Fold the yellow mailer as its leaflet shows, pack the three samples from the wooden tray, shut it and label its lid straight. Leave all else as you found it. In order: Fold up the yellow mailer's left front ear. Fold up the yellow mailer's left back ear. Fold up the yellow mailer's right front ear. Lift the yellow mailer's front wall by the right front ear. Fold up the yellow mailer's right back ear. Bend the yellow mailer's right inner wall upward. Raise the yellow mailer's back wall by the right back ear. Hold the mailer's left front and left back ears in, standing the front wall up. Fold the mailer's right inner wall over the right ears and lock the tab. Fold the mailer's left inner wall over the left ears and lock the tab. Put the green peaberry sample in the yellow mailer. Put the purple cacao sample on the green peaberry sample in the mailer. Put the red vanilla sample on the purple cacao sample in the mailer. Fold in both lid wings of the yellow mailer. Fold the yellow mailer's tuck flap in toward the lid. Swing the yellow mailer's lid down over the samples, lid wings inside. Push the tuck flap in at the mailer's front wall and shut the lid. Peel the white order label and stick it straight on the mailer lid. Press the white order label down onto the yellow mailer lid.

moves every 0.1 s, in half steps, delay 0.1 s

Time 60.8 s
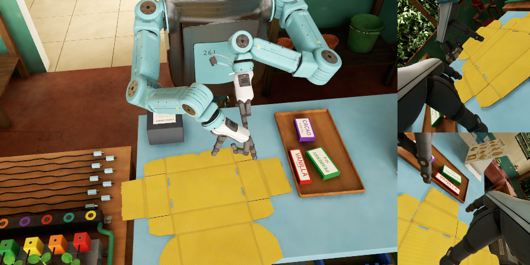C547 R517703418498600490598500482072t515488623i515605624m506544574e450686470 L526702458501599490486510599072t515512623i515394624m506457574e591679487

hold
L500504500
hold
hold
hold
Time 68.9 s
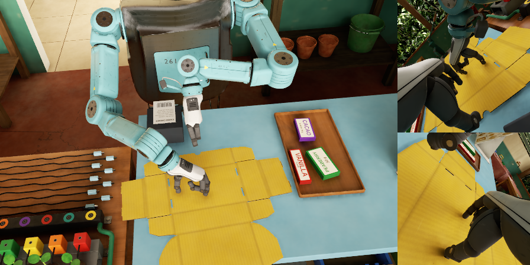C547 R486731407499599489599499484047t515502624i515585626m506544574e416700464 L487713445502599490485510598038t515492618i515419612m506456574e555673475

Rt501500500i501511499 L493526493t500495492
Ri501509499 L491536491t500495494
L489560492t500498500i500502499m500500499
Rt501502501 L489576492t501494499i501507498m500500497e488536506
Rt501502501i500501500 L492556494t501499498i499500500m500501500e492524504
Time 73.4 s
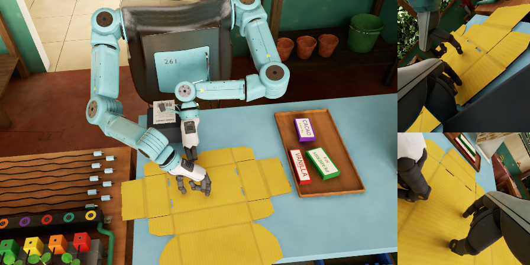C547 R487731407499599489599499484035t513516624i515587626m506544573e416700464 L483736443502599490485510598028t516483607i516423608m506456574e552684477

L502504487
R491530499 L505504476
L505504472
L504504473e501492498
L505506476e500492497
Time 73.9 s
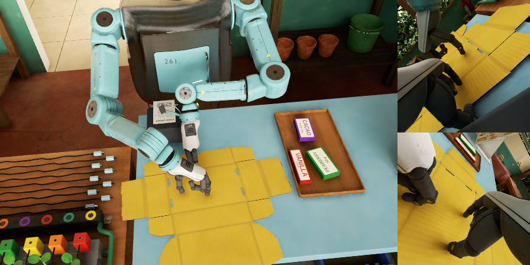C547 R486731407499599489599499484040t514511624i514588626m506544573e416699464 L484736440501600490485510598029t516484607i516423608m506456574e552684477

L505506476
L504502481
L506496482t500496499
L504486483
L504474483t499495498
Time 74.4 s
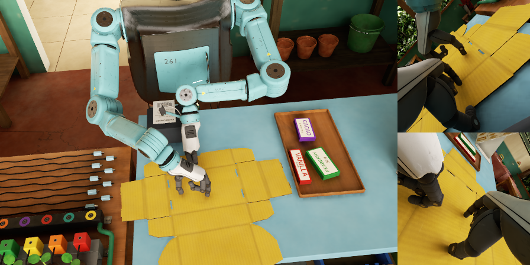C547 R486731407499599488599499484042t511509624i513590625m506544573e416700464 L484735438501600491485509598032t517487608i516423608m506456574e553682476

L505466479t499494497
L504462473
Ri502499500 L506462467t499494497
Rt505496501i502499500 L503472478500500500500t500501500
L511484508491500499500
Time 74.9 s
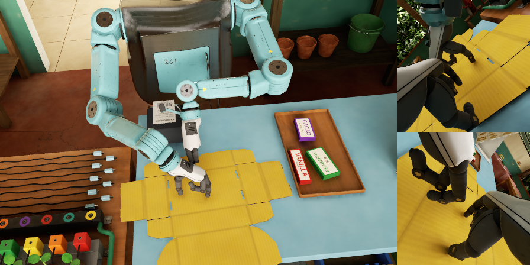C547 R486731407499599488599499484043t510508624i513590625m506544573e416699464 L485726433502599490485510598026t516481606i516423608m506456574e553678475

Rt505496501 L517502542485500497500e520502507
L527520551482500497500e526512511
Rt505495500 L536534543482500497500e531518515
L547544524
L555546502t500501500
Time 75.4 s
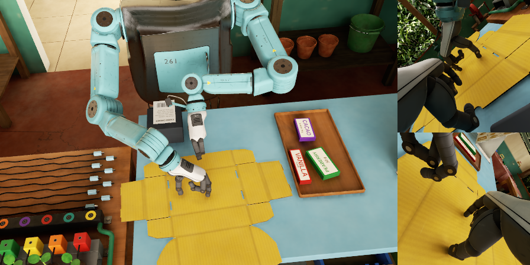C547 R486731407498599488599500484043t510508624i514590625m506544573e416699464 L492729442503597476485524596028t516483606i516423608m506456574e561681479

L554530480
L548508463
L535478461509500501500e533468506
L527456463516498502500e524454500
L517450456518498503500t499498499e512456497
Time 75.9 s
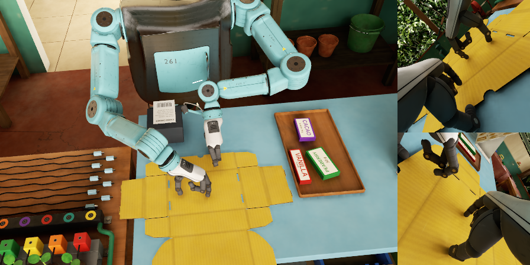C547 R486731407499599488599499484044t509508623i513591625m506544573e416699464 L504731437503598480485520597030t517485607i516423608m506456574e571677482

L510460451518500503500t500498500i500501500e503464495
L507474449t500498500i500503499
L507486449i500502500
L506500453t500497499i500502499
L506510457t501493499i501506499m500500497
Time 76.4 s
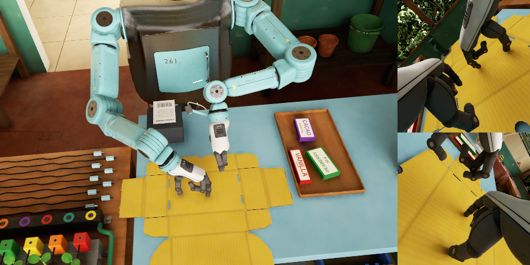C547 R486731407499599488599499484045t510507623i514590625m506544573e416699464 L507723425502599490485511598026t516482607i516425607m506456574e570671481

L505518462t501496500i501504500m500501500
L504522466t500497499i500504499m500500499
L503516478t500502500i500500501m500500502
L501504496t500503500m500500501
L497482525t500501501i499498501m500500501e510486503
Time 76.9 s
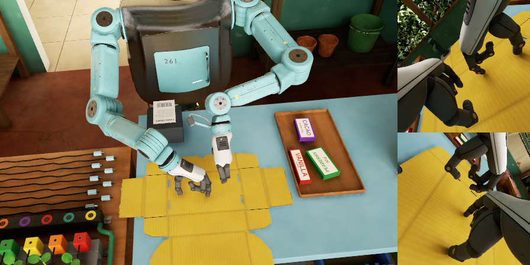C547 R486731407499599488599499484045t510507623i514590625m506544573e416699464 L508727417502599490485511598019t517478606i517430607m506457574e568673480

L494460550t500502500i499496500e519474504
L497438559
L503430554t500502500
L504452532
hold
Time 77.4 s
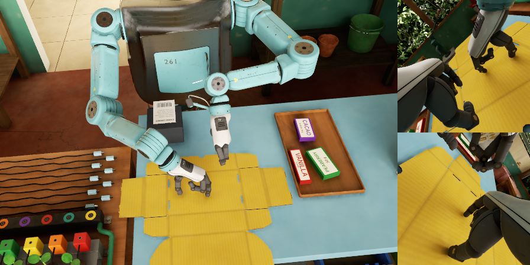C547 R486731407499599488599499484045t510507623i514590625m506544573e416700464 L508713430502599489485512598024t517480606i516426607m506457574e574666482

hold
hold
R500496517 L476508517t500501500i500499500
R506468529 L450514538t500502500i500498500
R508462523 L437516551e455506477
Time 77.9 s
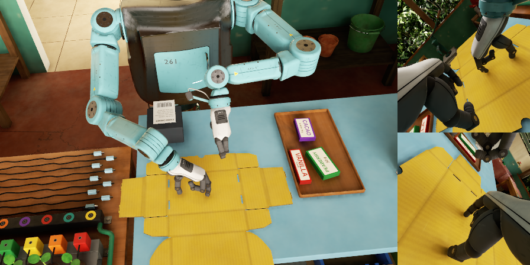C547 R486730409498599490599500484047t514504624i515590625m506544573e415700464 L504714433502599489485511598025t517481606i516425607m506457574e570668480

Rt500499500i500501500m500500501 L438516552t500502500i500498500
L441518549
Rm500500501 L462514529t499501500
R500500500 L485504511
hold
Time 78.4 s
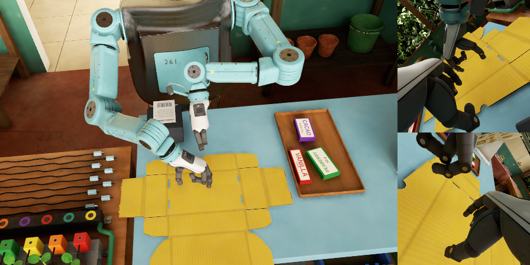C547 R487726411498599490599500484048t515504624i515590625m506543574e415699464 L491717444502599489484511598028t516483607i516423607m506457574e560670476

hold
L489504509
L479506519
L484506516
hold
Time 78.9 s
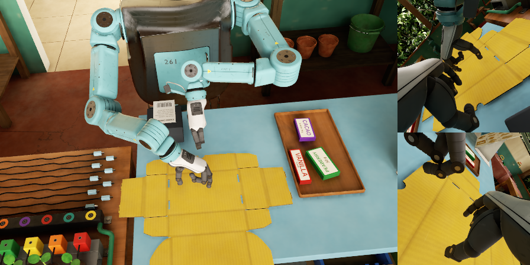C547 R487726411498599490599500484048t515504624i515591625m506543574e415699464 L488718446502599489485511598028t516483607i516423607m506457574e557671475

hold
L500500500
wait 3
L499500502
hold
hold
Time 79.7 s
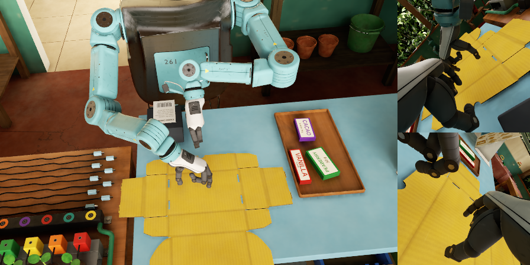C547 R487726411498599490599500484048t515504624i515591625m506543574e415699464 L488718447502599489485511598028t516483607i516423607m506457574e557671475

hold
B502504495
B509513483
B517523470
B519527465
B514521473
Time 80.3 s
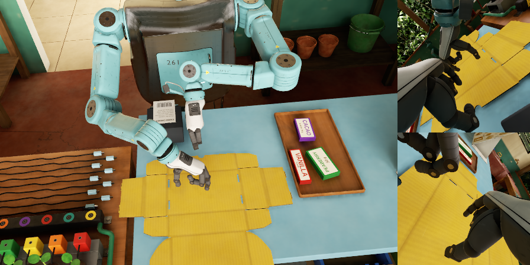C547 R485726407498599490597500478048t515504624i515591625m506543574e417699464 L488718442501599489491511599028t516483607i516423607m506457574e559671464

hold
hold
hold
hold
hold
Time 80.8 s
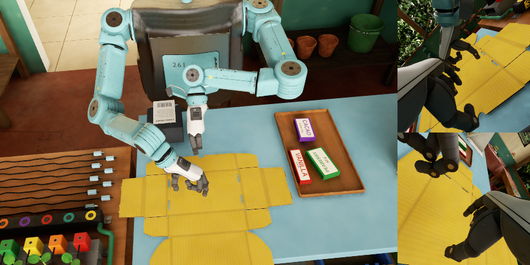C547 R484726405497599490597500474048t515504624i515591625m506543574e418699464 L489718440501599489494511599028t516483607i516423607m506457574e560671462

hold
hold
Re491490496
Re478476489
Re470466486
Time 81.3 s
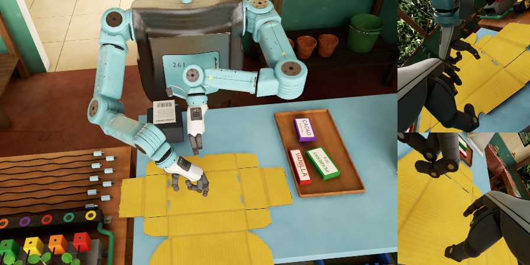C547 R485726404497599490597500475048t515504624i515591625m506543574e415697463 L489718440501599489494511599028t516483607i516423607m506457574e560671462

Re470464486
Re473462486
Re477464488
hold
hold
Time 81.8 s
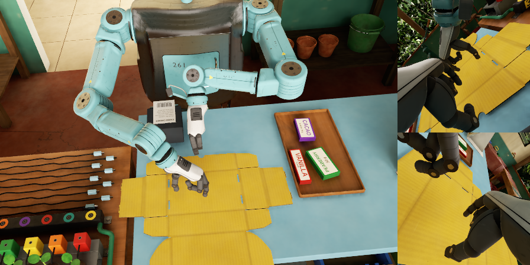C547 R484726404497599490597500474048t515503624i515591625m506543574e409688460 L489718440501599489494511599028t516483607i516423607m506457574e560671462

hold
R500504500 L497506500
R500524500 L486538502
R503544500 L478568504
R503550500 L478572504500502500500
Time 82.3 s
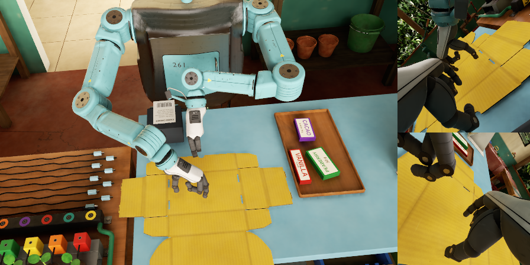C547 R484731404497599490597500474048t515503624i515591625m506543574e410691461 L486725440501599489494511599028t516483607i516423607m506457574e557675462

R500540500 L486556502e488526503
R496542502 L496544499
Rt501502501i501503500 L501536496502500501500
Rt502502501 L501522496
Rt502503501i501504500
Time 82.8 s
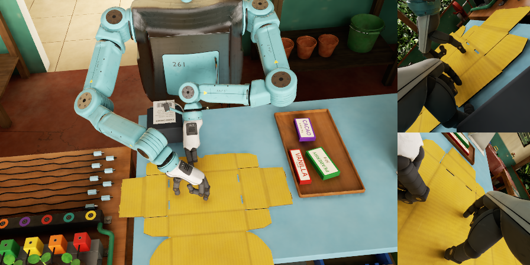C547 R485731404498599489597499474050t514501624i514588625m506543574e411691461 L484736441500599490495510599028t516483607i516423607m506457574e555681463

Ri502505500
Rt503503501
Rt503504501i502506500
L501502491
Rt503504501i502507500 L501502481t501501500
Rt503504501 L504502473
Rt503504501i502507500 L504502471
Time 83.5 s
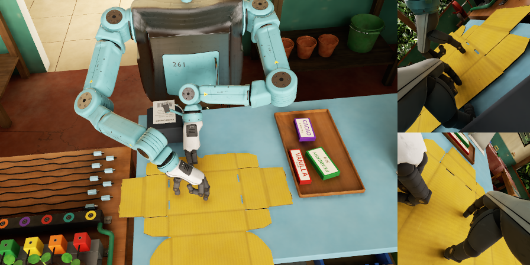C547 R485731404498599489597499474049t514502624i515589625m506543574e411691461 L484736439500599490495510599028t516483607i516423607m506457574e556681463

Rt503504501i502507500 L503502475t500501500
Ri502508500 L502504480
R496542499 L501502481t500499500
L503498482
Rt505504500 L503490482t500496499
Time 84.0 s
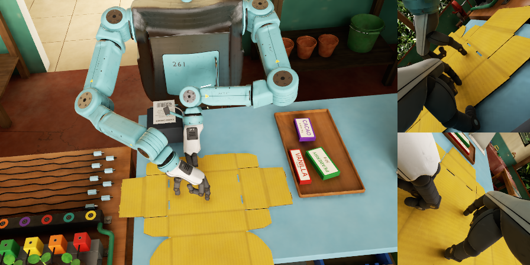C547 R485731405497599489597500474051t514502625i516593626m506543574e411691461 L485735436500600491495509599032t516487608i516423607m506457574e556680463

Rt505505500i501502499 L503478482e501480496
L502468480t500494497
Ri501500500 L501462474t499493497
Ri501499500 L502462467t499493496
Rt506505501 L502468467t499497498
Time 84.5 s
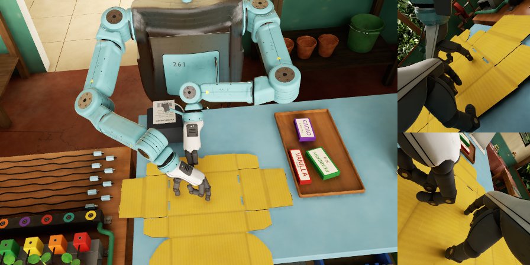C547 R485731404497599489597500475052t514502624i515595625m506543574e411691461 L485727432500599490495510599027t516482606i516423607m506457574e557675462

Rt506506501i501497500 L507478490496500499500t500501500
Rt507506502i501496501 L517492524488500499500t500502501
L518502537487500501500t500502501
Ri501495501 L509504521
Rt508507501i501495501 L500502503498500499500
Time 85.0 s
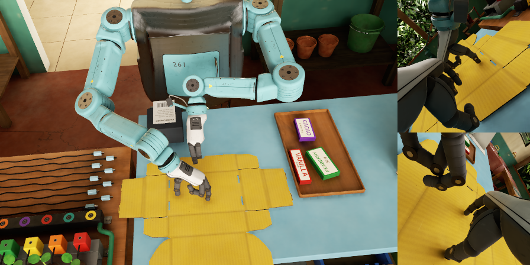C547 R486731404497599489597500475052t513502625i515594625m506543574e411691461 L488724436500598482495518598028t516483607i516423607m506457574e560675462

Ri501494501
L501502496
Ri501493501 L498506499503500500500e498494499
Rt509508500i501492501 L487524511509500501500e488506499
L478542521514502500500
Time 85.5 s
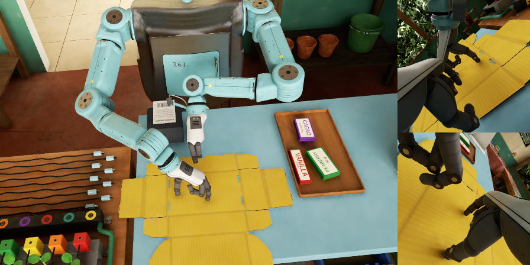C547 R486731404497599489597500475052t514501624i515594625m506543574e411691461 L487726437500599485495515599028t516483607i516423607m506457574e558675462

Ri501491501 L482544514
Rt509509501 L492534504504500501500
Rt510510501i501490501 L500528497
Ri501489501 L502526494
L500516486
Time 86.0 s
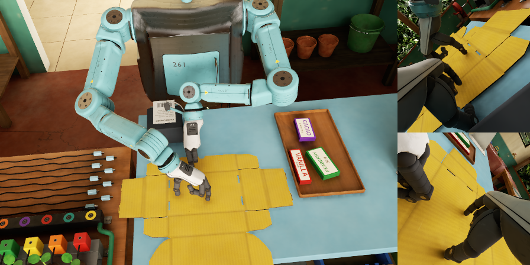C547 R486731404497599489597500475052t514501624i515594625m506543574e411691461 L485735440500599489495511599028t516483607i516423607m506457574e556680463

Rt510511501i501488501 L501508478
L500504476
Ri501487501 L502504477
Rt511512501 L502504484
Ri501486501 L502504487
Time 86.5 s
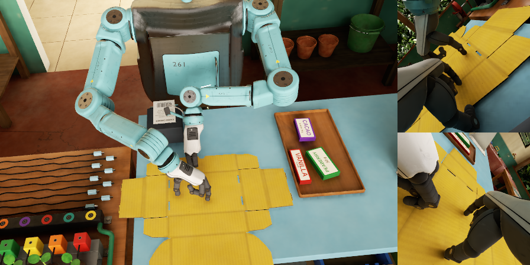C547 R485731404497599488597500475052t514501624i515593625m506543574e411691461 L485735436500599490496510599030t516485607i516423607m506457574e557680463

Rt511512501 Lt500498499
Ri501486501
Rt512513501 Lt501497499
Ri502486501 L500504486
L501504481t501496499
Rt512513501 L502502480
Rt512514501 L502500480t501495498
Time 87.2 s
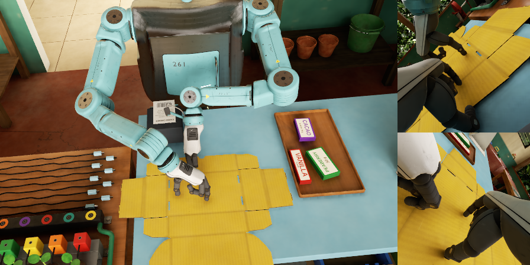C547 R485731404498599488597499475050t514502624i515590626m506543574e411691461 L485735436500600490496510599031t516486608i516423607m506457574e557680463

L501500481e500490497
L501498481t500494497
L501496481t500493497
L501494481t500493496
Ri502489500 Lt500492495
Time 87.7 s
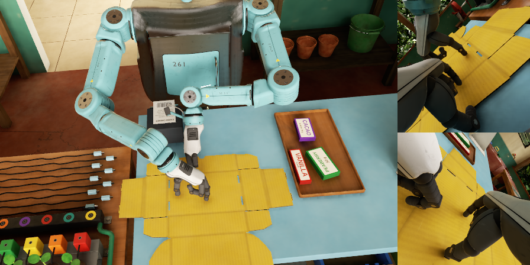C547 R485731404497599488597500475049t514502625i515590626m506543574e411691461 L485735436500600490496510599031t516486608i516423607m506457574e557679463

Rt512514500
hold
Rt511508500i502496501 Lt499495496
Rt510506500i502497501
Rt509504500i502499501 Lt499496496
Rt508502500i502500500 L502496484
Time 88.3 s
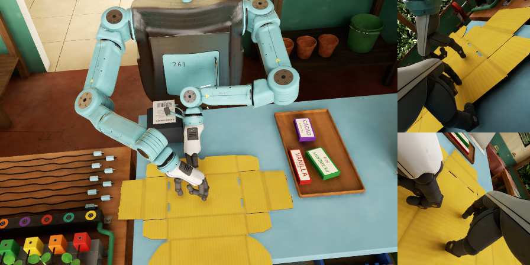C547 R485731404497599488597500474038t518511625i515584626m506543574e411691461 L485734435500599490496510599027t516482607i516423607m506457574e557679463

Rt507499500i502501500 L502492484t499497497
Rt505497500i502503500 L500490483
Rt505496500i502504500 L500492483t499498497
Rt504494501i502505500 L502494484
Rt503493501i502506500
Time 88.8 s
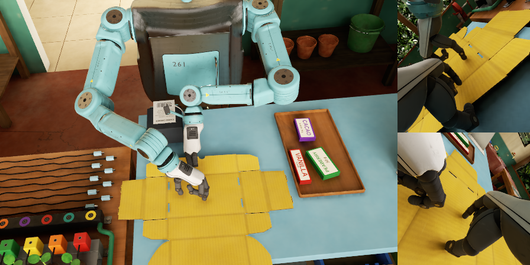C547 R485731404497599489597500474038t519511624i516585626m506543574e411691461 L485733435500599490496510599027t516482606i516423607m506457574e557678462

Rt502491501i501507500
Rt503490500i501507500 Lt499499497
Rt503489500
Rt503488500i501506500 L500496486
Rt503487499i500505499 L502492484500500500500t499499498
